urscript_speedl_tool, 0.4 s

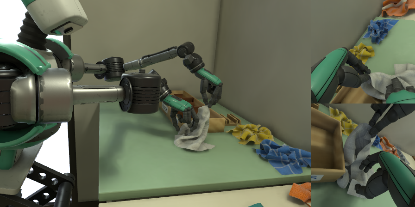R 124 329 884, 17 98 -6, 94 -18 -30, 38, tips 15 20 124, 24 74 125, 7 74 125, -10 40 66, -22 39 59. L 214 238 907, 0 100 0, -98 0 19, 0, tips 14 -38 125, 25 -47 125, 5 -49 125, -10 -43 56, -22 -41 51. Base. Camera 377, 1 26 97, 100 -4 0

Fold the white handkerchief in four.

speedl(in_tool([0.007, -0.005, 0.010, -0.07, 0.01, 0.04]), a=5) # right
rq_move(124) # right
set_thumb([0.000, -0.018, 0.000]) # right
set_index([0.000, 0.014, 0.000]) # right
set_middle([0.000, 0.015, 0.000]) # right
set_ring([0.000, 0.000, 0.000]) # right
set_little([0.000, 0.000, 0.000]) # right
speedl(in_tool([0.000, 0.000, 0.000, 0.00, 0.00, 0.00]), a=5) # left
rq_move(255) # left
set_thumb([0.000, 0.000, 0.000]) # left
set_index([0.000, 0.000, 0.000]) # left
set_middle([0.000, 0.000, 0.000]) # left
set_ring([0.000, 0.000, 0.000]) # left
set_little([0.000, 0.000, 0.000]) # left
set_base([0.000, 0.000, 0.000])
